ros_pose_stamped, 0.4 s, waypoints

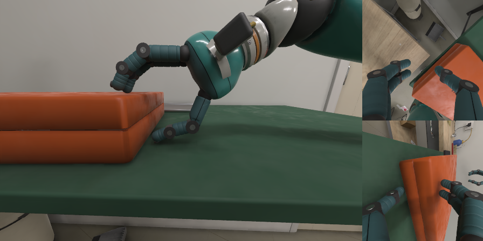R 352 108 954, -22 82 -52, -4 53 85, 71, tips 0 -46 145, 12 43 147, -12 41 147. L 365 615 1070, -1 0 -100, 76 -65 -1, 47, tips 0 33 146, 12 -31 147, -12 -31 147. Base. Head 12 14. Camera 190 19 981, 95 19 -25, 20 -98 0
right_pose: {position: {x: 0.3524, y: 0.1076, z: 0.9540}, orientation: {x: 0.070, y: -0.869, z: -0.481, w: 0.086}}
right_gripper: {position: 0.0708}
right_thumb: {thumb_x: 0.0000, thumb_y: -0.0457, thumb_z: 0.1455}
right_index: {index_x: 0.0115, index_y: 0.0433, index_z: 0.1469}
right_middle: {middle_x: -0.0115, middle_y: 0.0410, middle_z: 0.1469}
left_pose: {position: {x: 0.3647, y: 0.6152, z: 1.0698}, orientation: {x: -0.908, y: -0.420, z: 0.005, w: 0.001}}
left_gripper: {position: 0.0466}
left_thumb: {thumb_x: 0.0000, thumb_y: 0.0327, thumb_z: 0.1457}
left_index: {index_x: 0.0115, index_y: -0.0312, index_z: 0.1469}
left_middle: {middle_x: -0.0115, middle_y: -0.0308, middle_z: 0.1470}
base: {forward: 0.0000, left: 0.0000, turn_left: 0.000}
head: {pan: 0.202, tilt: 0.248}

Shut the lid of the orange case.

right_pose: {position: {x: 0.3561, y: 0.0969, z: 0.9746}, orientation: {x: 0.070, y: -0.871, z: -0.479, w: 0.086}}
right_gripper: {position: 0.1261}
right_thumb: {thumb_x: 0.0000, thumb_y: -0.0789, thumb_z: 0.1436}
right_index: {index_x: 0.0115, index_y: 0.0747, index_z: 0.1461}
right_middle: {middle_x: -0.0115, middle_y: 0.0746, middle_z: 0.1463}
left_pose: {position: {x: 0.3658, y: 0.6185, z: 1.0772}, orientation: {x: -0.908, y: -0.420, z: 0.005, w: 0.001}}
left_gripper: {position: 0.1236}
left_thumb: {thumb_x: 0.0000, thumb_y: 0.0731, thumb_z: 0.1461}
left_index: {index_x: 0.0115, index_y: -0.0705, index_z: 0.1474}
left_middle: {middle_x: -0.0115, middle_y: -0.0702, middle_z: 0.1475}
base: {forward: 0.0000, left: 0.0001, turn_left: 0.000}
